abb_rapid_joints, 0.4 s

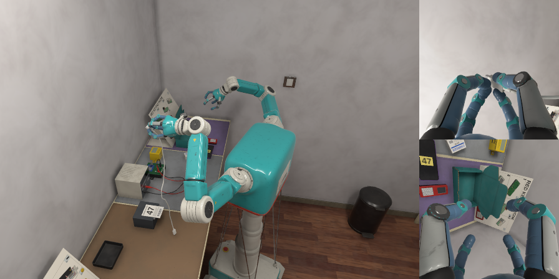R joints 64 81 -29 121 80 -84 72, 483 -315 390, 66 12 -74, 73 -33 60, 69, tips 0 -42 123, 41 0 123, 0 41 123, -41 0 123. L joints 118 110 -48 120 86 -85 93, 344 414 672, 97 12 -22, -6 -73 -68, 7, tips 0 16 122, 6 0 118, 0 -4 117, -18 0 122. Torso joints 518. Base. Camera -324 1164 1319, 38 -71 -59, -87 -49 2
T_ROB_R: MoveAbsJ [64.5,80.9,-28.6,120.8,79.9,-84.0,72.1], vmax, fine, tool0;
T_ROB_R: g_MoveTo 69.1;
T_ROB_R: Set_thumb [0.0,-41.5,123.2];
T_ROB_R: Set_index [41.2,0.0,122.9];
T_ROB_R: Set_middle [0.0,41.0,122.9];
T_ROB_R: Set_ring [-40.9,0.0,123.0];
T_ROB_L: MoveAbsJ [118.1,109.7,-48.4,120.0,85.5,-85.0,92.6], vmax, fine, tool0;
T_ROB_L: g_MoveTo 6.9;
T_ROB_L: Set_thumb [0.0,16.0,122.3];
T_ROB_L: Set_index [5.9,0.0,117.6];
T_ROB_L: Set_middle [0.0,-4.2,117.0];
T_ROB_L: Set_ring [-17.7,0.0,122.2];
Set_torso [518.4];
Set_base [0.0,0.0,0.0];

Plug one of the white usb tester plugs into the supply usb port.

T_ROB_R: g_MoveTo 69.7;
T_ROB_R: Set_thumb [0.0,-42.0,123.1];
T_ROB_R: Set_index [41.7,0.0,122.6];
T_ROB_R: Set_middle [0.0,41.5,122.7];
T_ROB_R: Set_ring [-41.3,0.0,123.1];
T_ROB_L: g_MoveTo 0.0;
T_ROB_L: Set_thumb [-2.0,0.0,113.3];
T_ROB_L: Set_index [-11.5,0.0,103.9];
T_ROB_L: Set_middle [0.0,12.3,105.2];
T_ROB_L: Set_ring [12.3,-7.0,101.2];
